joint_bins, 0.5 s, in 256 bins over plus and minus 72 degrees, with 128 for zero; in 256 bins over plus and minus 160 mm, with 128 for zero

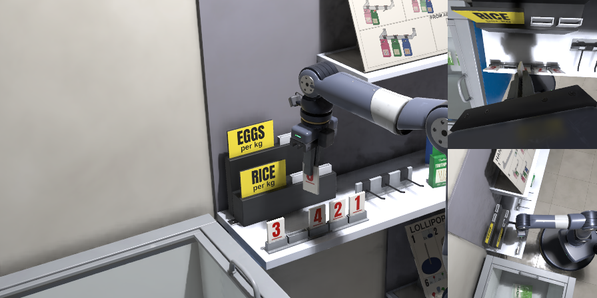R joints 23 16 67 1 90 -3, 465 -165 168, 12 -4 -99, -33 -94 0, 5. Torso joints 327. Base. Camera -35 1196 914, 42 -80 -43, -90 -44 -7

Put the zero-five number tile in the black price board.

138 134 120 120 133 206 0 128 128 128 128
